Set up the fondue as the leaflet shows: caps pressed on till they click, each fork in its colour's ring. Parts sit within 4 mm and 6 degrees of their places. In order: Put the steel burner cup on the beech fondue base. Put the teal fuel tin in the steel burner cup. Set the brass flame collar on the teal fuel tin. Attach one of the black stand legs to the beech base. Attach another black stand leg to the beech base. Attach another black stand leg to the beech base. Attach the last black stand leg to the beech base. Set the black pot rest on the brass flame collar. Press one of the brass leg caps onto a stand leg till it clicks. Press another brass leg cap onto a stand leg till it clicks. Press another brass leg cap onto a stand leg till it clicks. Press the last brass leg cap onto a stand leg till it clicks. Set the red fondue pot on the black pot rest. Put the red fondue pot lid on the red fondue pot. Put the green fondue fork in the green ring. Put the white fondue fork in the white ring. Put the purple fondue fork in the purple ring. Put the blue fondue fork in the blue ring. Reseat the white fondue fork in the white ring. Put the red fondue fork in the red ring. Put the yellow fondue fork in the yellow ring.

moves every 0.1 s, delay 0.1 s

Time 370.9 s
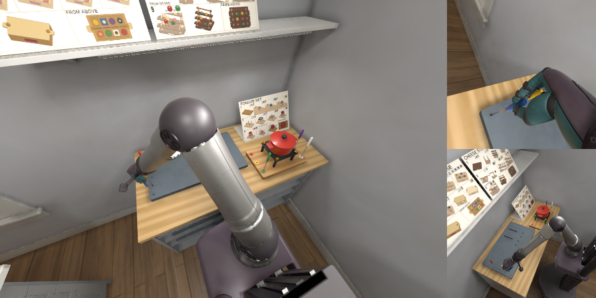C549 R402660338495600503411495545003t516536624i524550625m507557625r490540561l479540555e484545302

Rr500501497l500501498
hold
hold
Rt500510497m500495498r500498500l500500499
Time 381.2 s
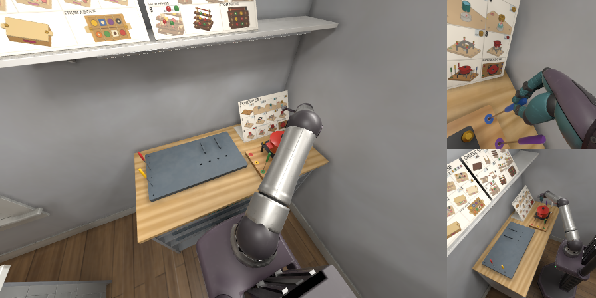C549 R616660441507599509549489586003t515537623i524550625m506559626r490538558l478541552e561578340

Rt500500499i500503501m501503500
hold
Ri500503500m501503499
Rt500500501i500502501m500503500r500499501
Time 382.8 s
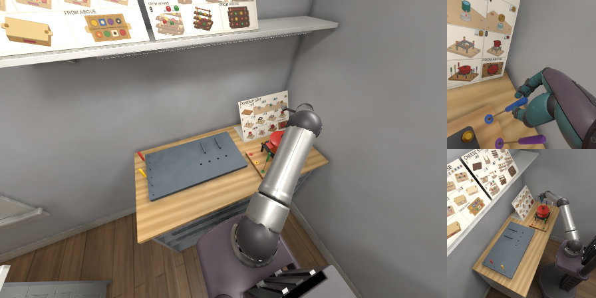C549 R616660441507599509549489586023t515532624i521564628m504575625r491537559l478541552e561578340

Rt499492500
Rt499493500i500502500
Ri500502500
Ri500502500
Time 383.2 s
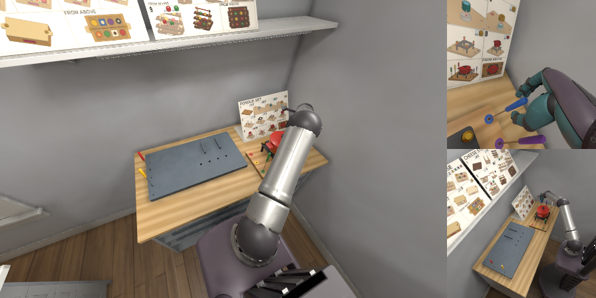C549 R616660441507599509549489586033t514523624i521567627m504575625r491537559l478541552e561578340

Ri500502500
Ri500502500
Ri500502500
Ri500502500
Ri500502500
Ri500502500
R499497498t502502501i503501498m502496500r500502505l501498506
R499487498i503500498l500498505
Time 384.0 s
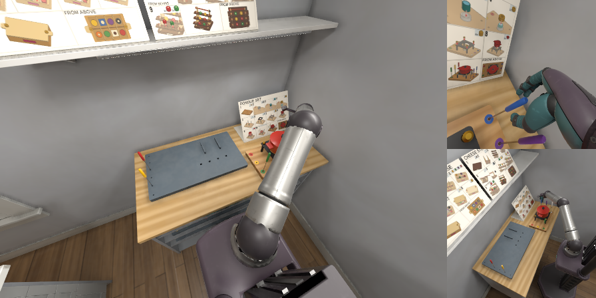C549 R616660441507599509549489586038t514520624i521572627m504575625r491537559l478541552e561578340

R499476497m502497500l500499504
R502469493t500501500m501499500l500500502
R505469485500499500500r500500502
R511473471499497500500l500500502
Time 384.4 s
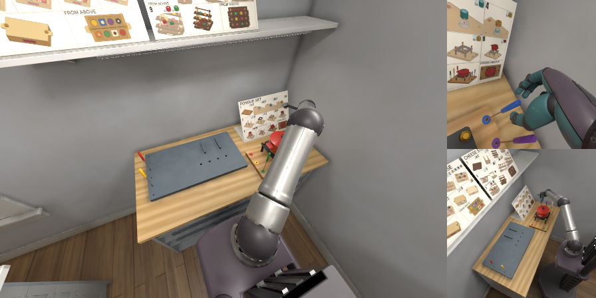C549 R616654440507599509549488586034t515522625i524571625m506572625r491539564l478539557e561575338

R517479457498495501500r500501501l500500502
R522485446498494502500r499501501
R524490441498494502500
R523495441498494502500
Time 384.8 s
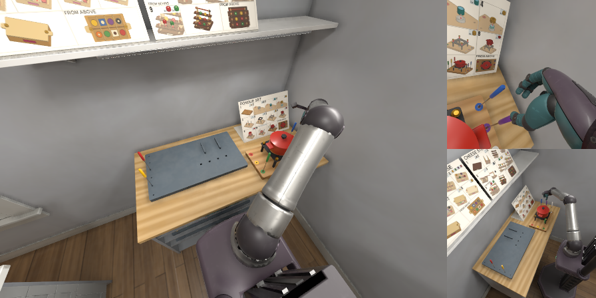C549 R622648427506600508545491589034t515522625i524571625m506572625r490540566l478539560e565566329

R522500445497494502500
R518508455498495502500
R514513466498496501500
R508512479499498501500
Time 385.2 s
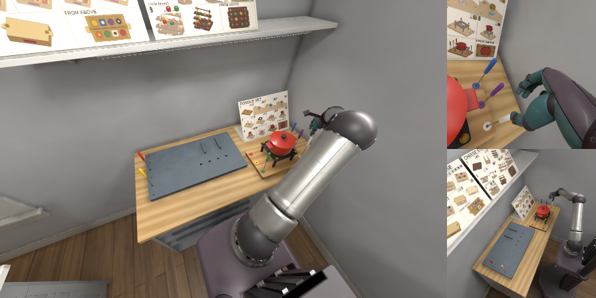C549 R628648411503600506540493592034t515522625i524571625m506572625r490540566l478539560e573561316

hold
hold
hold
R499500498
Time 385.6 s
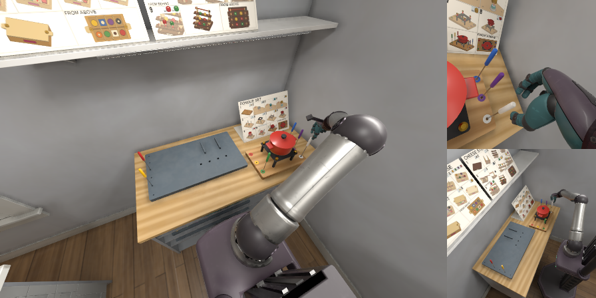C549 R630651407503600505539494592034t515522625i524571625m506572625r490540566l478539560e576562313

hold
R499501499t500505500i500495500m500495500
R500509499
R500519500t500505500i500495500m500495500
R500525499t500505500i500495500m500495500
R499525499t500505500i500495500m500495500
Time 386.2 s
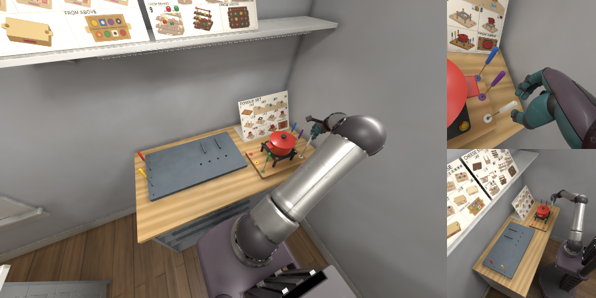C549 R630653408503600505539495592025t515527625i524567625m506567625r490540566l478539560e577563313

R499517499t500505500i500494500m500495500
R499509499t500505500i500494500m500495500
Rt500505500i500494500m500495500
Rt500505500i500494500m500495500
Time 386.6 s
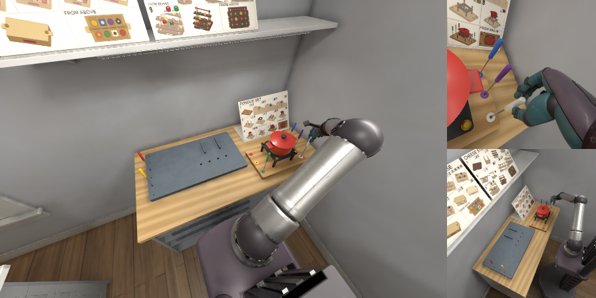C549 R630660408503600505539495592013t515533625i524560626m506561625r490540566l478539560e579566314

Rt500505500i500494500m500495500
Rt500500499m500499500
Rt500505498i499498499m500498499
Rt501510497i499497498m500497498r500501498l501500498
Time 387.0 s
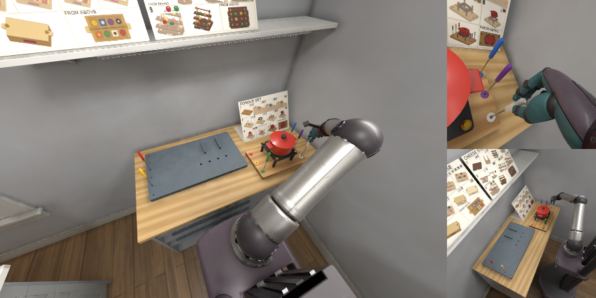C549 R630660408503600505539494592006t515535625i524555626m506557626r490540566l478539560e579566314

Rt501514495i499496497m500495497r500500497
Rt501513496l501500497
Ri498494498m499494497r500500497
Rr500500497l501500497
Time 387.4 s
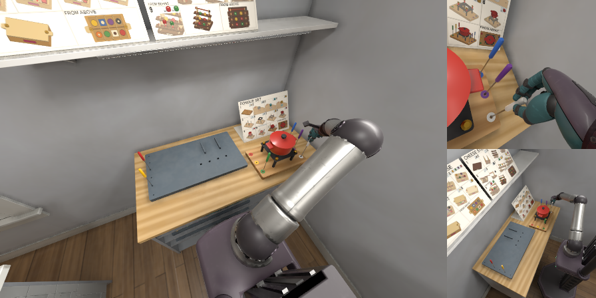C549 R630660408503600505539495592004t515537624i524555625m507557625r490540563l479539558e579566314

Rr500499498
Rm500495498
Rr500498499
hold
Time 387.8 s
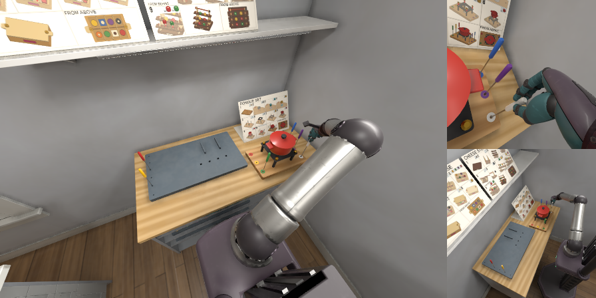C549 R630660408503600505539495592004t515537624i523555626m506557625r490539561l479539555e579566314

Ri499493498r500499498
hold
hold
hold
hold
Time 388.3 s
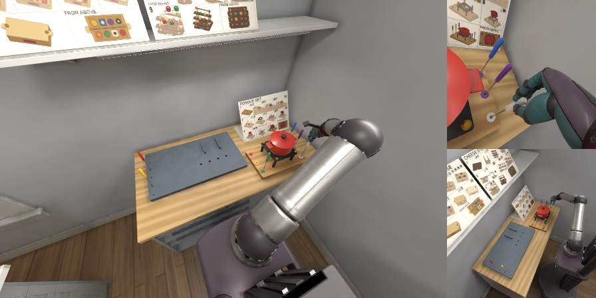C549 R630660408503600505539495592004t515537624i524554626m506557625r490538559l479539554e579566314

hold
R499493499
R499486499
R500480499
R500478499
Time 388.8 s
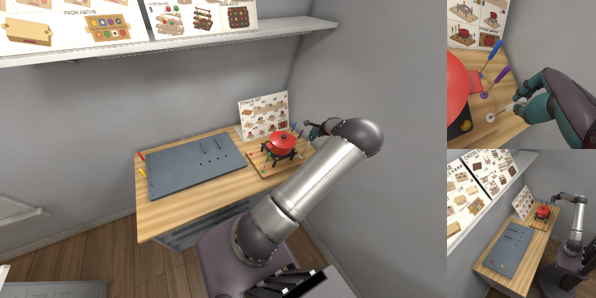C549 R630658408503600505539494592004t515537624i524554626m506557625r490538559l479539554e578565314

R500478498501500501500
R500479496502500501500
R500488494504500500500
R500498493505500500500
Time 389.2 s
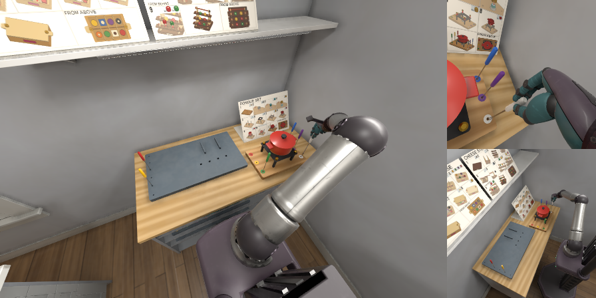C549 R630652407502600506539494592003t515537624i524554626m506557625r490538559l479539554e577562312

R500502494
R500502496503500500500
hold
hold
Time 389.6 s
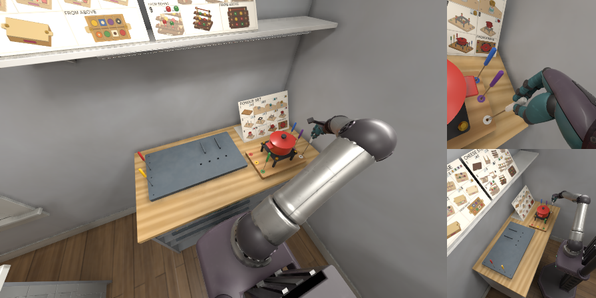C549 R630652406502599510539490592003t515537624i524554626m506557625r490538559l479539554e579562309

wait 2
R499500499
R498503499
R498505499
R498506499
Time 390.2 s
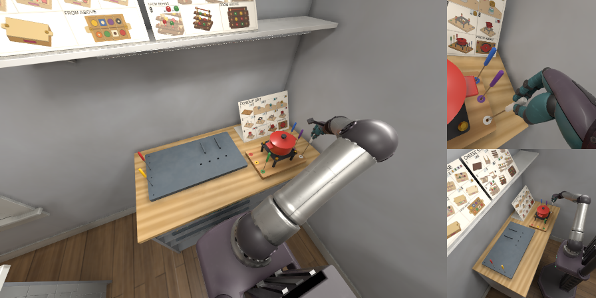C549 R630652406502599511539489592003t515537624i524554626m506557625r490538559l479539554e579562309

R498506499
R498505499
R499505499
R499505499
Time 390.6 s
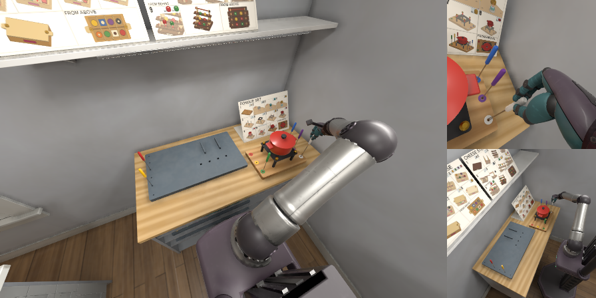C549 R630654406502599511539489592003t515537624i524554626m506557625r490538559l479539554e580563309

R500505499
R500505499
R500505500
R500505500501500500500
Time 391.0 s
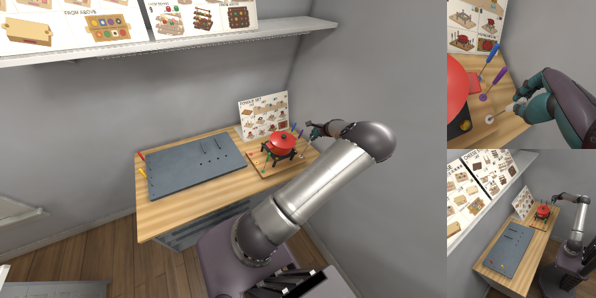C549 R630656406502599511539489592003t515537624i524554626m506557625r490538559l479539554e580564309

R500506500
R500506500
R500506500501500500500
R500506500
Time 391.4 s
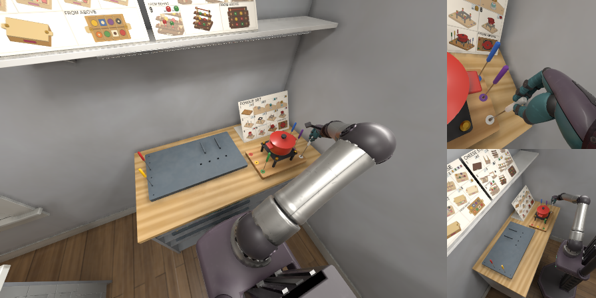C549 R630659407502599511539489591003t515537624i524554626m506557625r490538559l479539554e581565310

R500505499
R499504499
R499504499
R499503499
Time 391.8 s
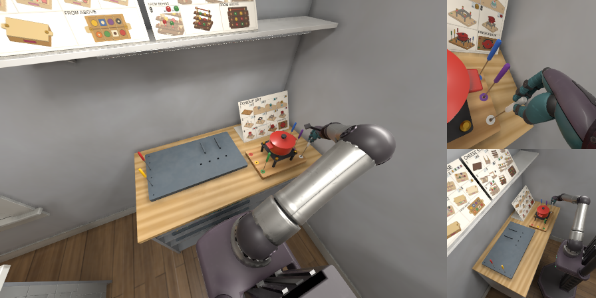C549 R630661407502599512539488591003t515537624i524554626m506557625r490538559l479539554e582566310

R499499499
hold
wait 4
Rt500506498i499497499m500498499
Rt500501500i500503500m501503500
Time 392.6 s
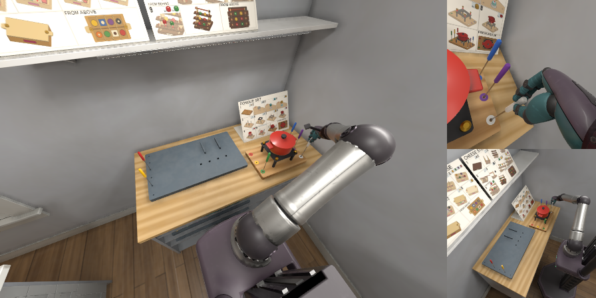C549 R630661407502599512539488591003t515537624i524554626m506557625r490538559l479539554e582566310

Rt500501500
Rt500501500i499503500m501503500
Ri499503500m501503500
hold
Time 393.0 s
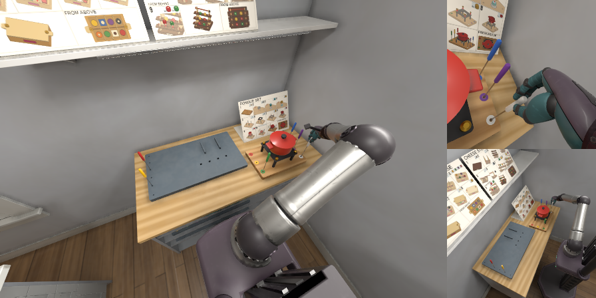C549 R630661407502599512539488591007t515537624i524558626m507561626r490538559l479539554e582566310

Ri500502500m500503500
Ri501502500
Rt500499500i501502500m499503500
Rt500499500i501502500
Ri499503500m499503500
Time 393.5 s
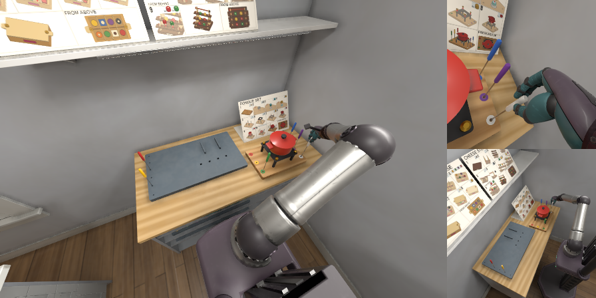C549 R630661407502599512539488591010t515538624i524561626m507565626r490538559l479539554e582566310

hold
Ri499503500m499503500
Ri499503500m499503499
Rm499503499
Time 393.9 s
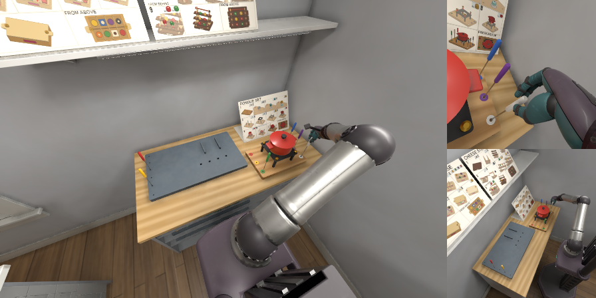C549 R630661407502599512539488591014t515537624i523564626m506568626r490538559l479539554e582566310

Rt500495500i499503500m499503500
Rm499504500
Rt500494500i499503499m499504500
Rt499493500
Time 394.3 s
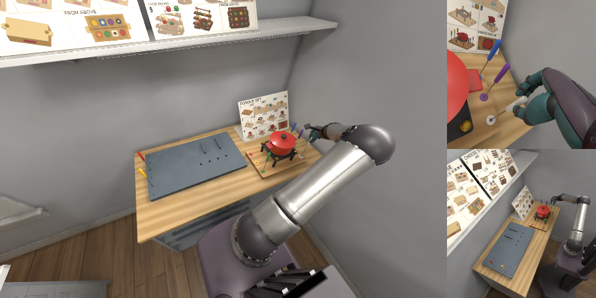C549 R630661407502599512539488591021t515534624i522568626m505572625r490538559l479539554e582566310

Rt499493500i499502499
Rt499493500i499504500
Rt499492500i500505500
hold
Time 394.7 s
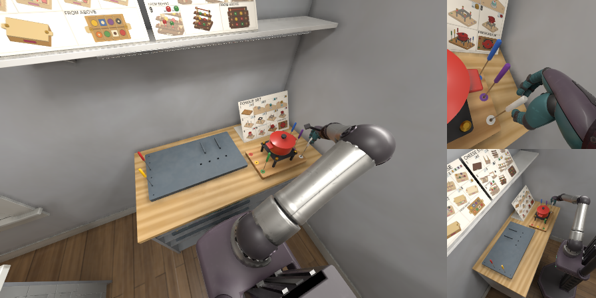C549 R630661407502599512539488591032t514526624i521570625m504575625r490538559l479539554e582566310

hold
hold
hold
R499488499t502502500i502497500m502496500r500502507l500500505
R498476499t502504500i502500500m502499500r500502506
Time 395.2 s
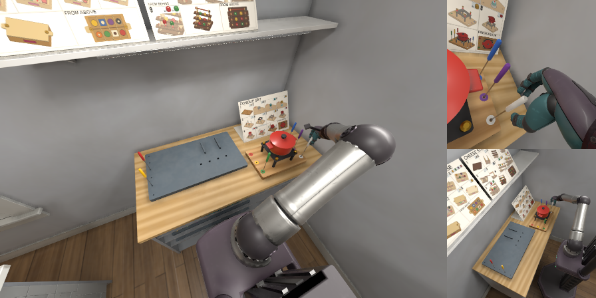C549 R630661407502599512539488591039t513520624i521574625m504575625r490538559l479539554e582566310

R490469498500499499500t502502500i502497500m502497500r500502505
R479470496500497499500t501503500i501500500m501500500
R462475495500494500500t500499500i500498500m500498500
R447479493500492500500t500503500m500499500
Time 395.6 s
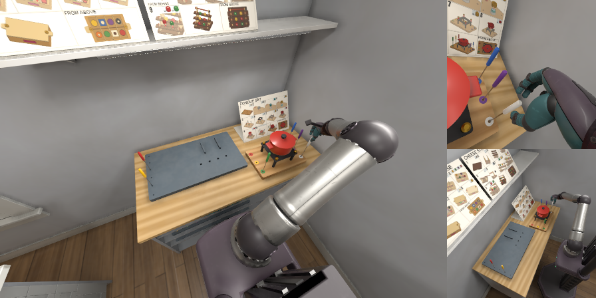C549 R628653406503599512538488592034t515523624i524572625m506572625r490540566l479539559e579561308

R435484492499490500500t500499500i500501500m500501500
R428488491499489500500t500503500i500499500m500499500
R425490491499489500500t500498500m500500501
R425492491499489500500i500499500m500499500
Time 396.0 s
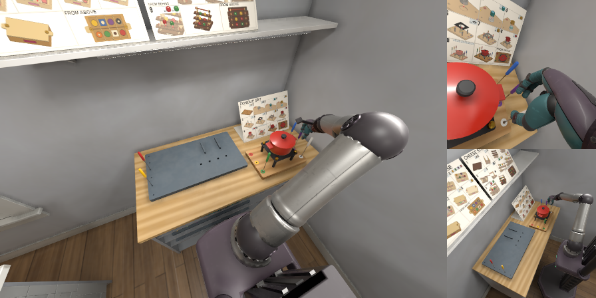C549 R610647405502599512529488595033t515524624i524572625m506572625r490540566l479539559e572553303

R425493491499489500500
R424495491499488500500
R425496491500488500500
R425496491500488500500
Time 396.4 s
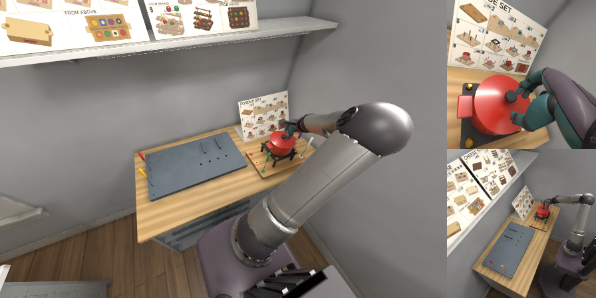C549 R586645402501599511517489598034t515523624i524571625m506571625r490540566l479539559e564546300

R425496491500489500500
R425496491499489500500
R425497491499489500500
R425498491499488500500
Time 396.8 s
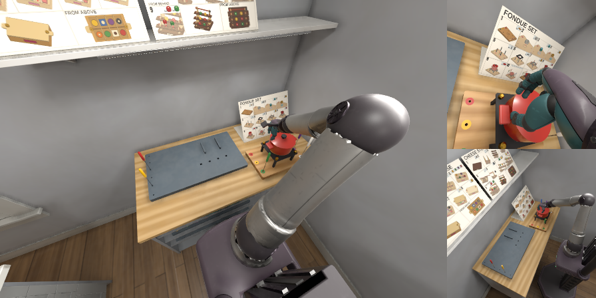C549 R562644400500599511504489599034t515523624i524571625m506571625r490540566l479539559e556541298

R425498490499488500500
R425498491499488499500
R425498491499489499500
R425499491500489500500
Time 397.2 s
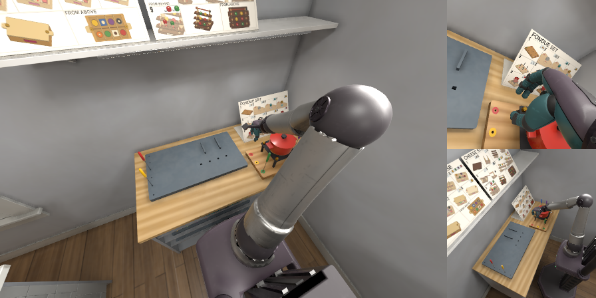C549 R538644397499600510491490599034t515522624i524571625m506571625r490540566l479539559e546537298

R425499491500489500500
R426498491500488500500
R425499490499488500500
R425499491499488500500
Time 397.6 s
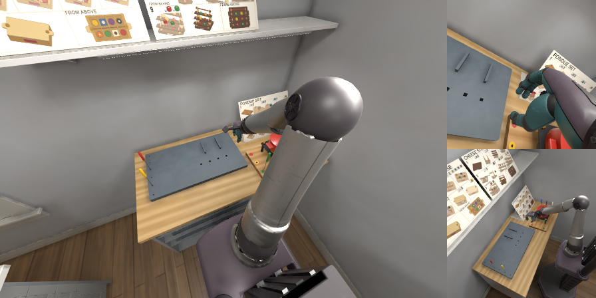C549 R514643395498600509479491597034t515522624i524571625m506571625r490540566l479539559e536535299

R425499491499489500500
R426499491500489500500
R426499490500489500500
R426500490500489500500
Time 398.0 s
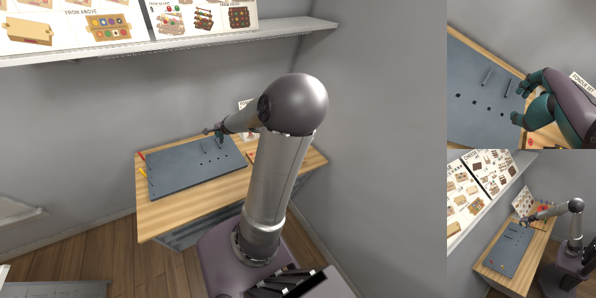C549 R491643392498600508467492594034t515522624i524571625m506571625r490540566l479539559e524535301

R425500491500488500500
R425500491500488500500
R425500491500488500500
R426500490499489500500
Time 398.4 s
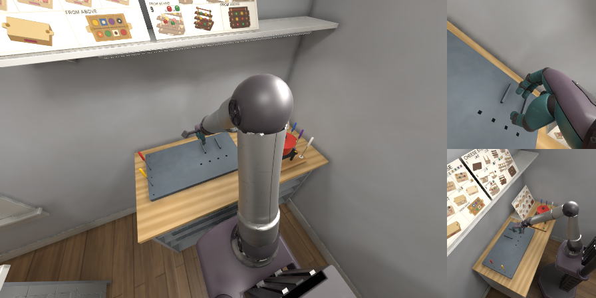C549 R467644390497600507455492589034t515522624i524571625m506571625r490540566l479539559e513536303

R426501490499489500500
R426501491500489500500
R427502491500489500500
R426502491500489500500
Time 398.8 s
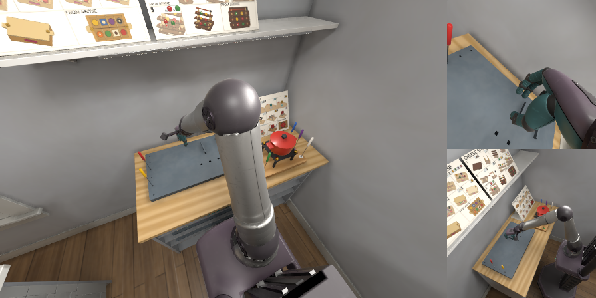C549 R443644387497600506444493583034t515522624i524571625m506571625r490540566l479539559e502539305

R427503491500489500500
R426504491500488500500
R427505491500488500500
R427506491499489500500
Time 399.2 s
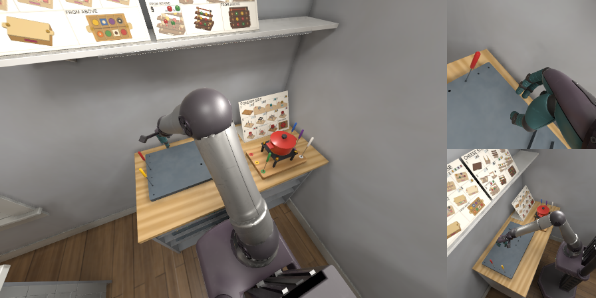C549 R419645384497600505435494575034t515522624i524571625m506571625r490540566l479539559e490545309

R429508491499489500500
R432510491500489500500
R442515493500491501500
R455517494500493501500
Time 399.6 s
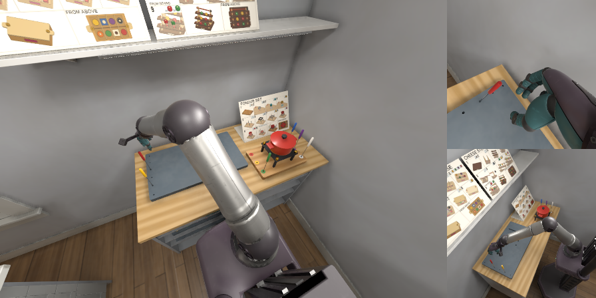C549 R396648382497600504426495567034t515522624i524571625m506571625r490540566l479539559e479554313

R473514496
hold
hold
R500500499
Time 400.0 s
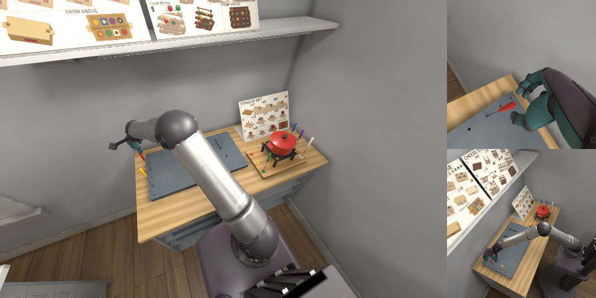C549 R384653380496600503422495562034t515522624i524571625m506571625r490540566l479539559e472561316

hold
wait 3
R503499500
hold
R503498500
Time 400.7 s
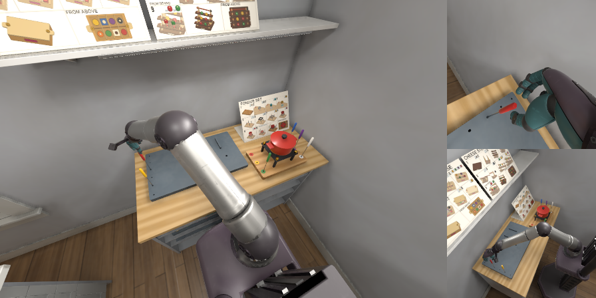C549 R384653380496600503422495562034t515522624i524571625m506571625r490540566l479539559e472561316

R503498500
hold
hold
hold
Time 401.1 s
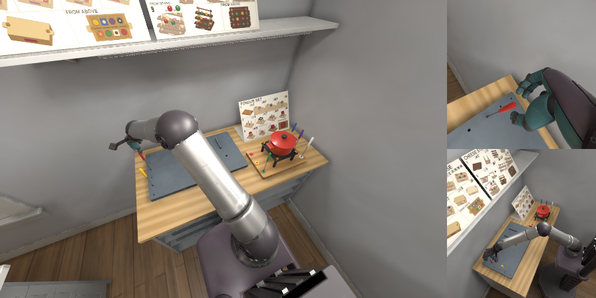C549 R384653380496600503422495562034t515522624i524571625m506571625r490540566l479539559e472561316

R502508498t500504500i500497500m500496500
R502516497i500496500
R502522497m500496500
R501521498t500503500i500496500m500496500
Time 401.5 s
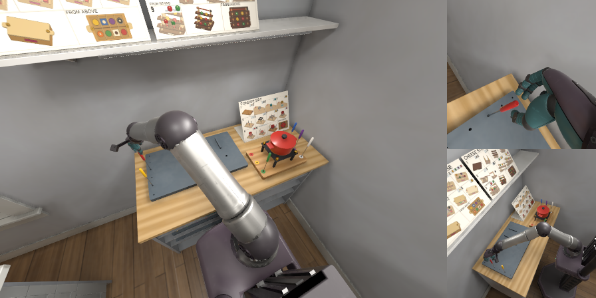C549 R384656380496600503422495562027t515526624i524568625m506568625r490540566l479539559e472562317

R501515499t500503500i500496500m500496500
Rt500503500m500496500
Rt500503500i500496500m500496500
Rt500503500i500496500m500496500
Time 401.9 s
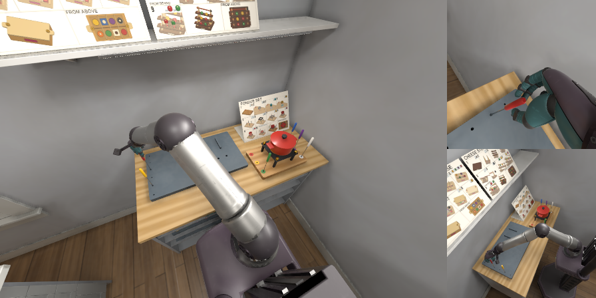C549 R384661380496600503422495562020t515529624i523564625m506563625r490540566l479539559e470564318

Rt500503500m500496500
Rt500504500i500496500m500496500
Ri500496500m500496500
Rt500504500i500496500m500495500
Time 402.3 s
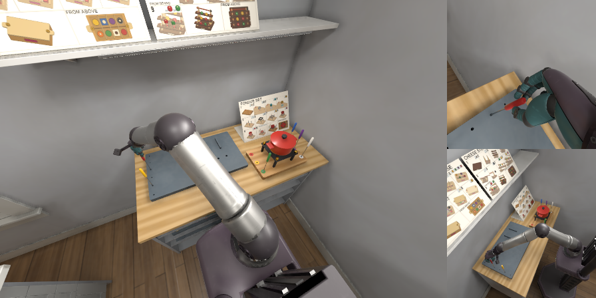C549 R384661380496600503422495562011t515533624i524559625m506558625r490540566l479539559e470564318

Rt500504500i500496500m500495500
Rt500499500i500496500m500495500
Rt500502500i500499500m500499500
Rt500507498i499499499m500498498r500500499l500500499
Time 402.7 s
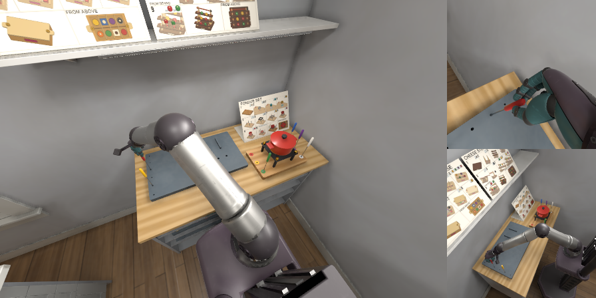C549 R384661380496600503422495562007t515533625i524556626m506554626r490540566l479539559e470564318

Rt501513496i499498498m500498497r500500497l500500497
Rt501513496i499496498m499496497
Ri499494498m499494497r500500497
Rt500510497r500500497l501501498
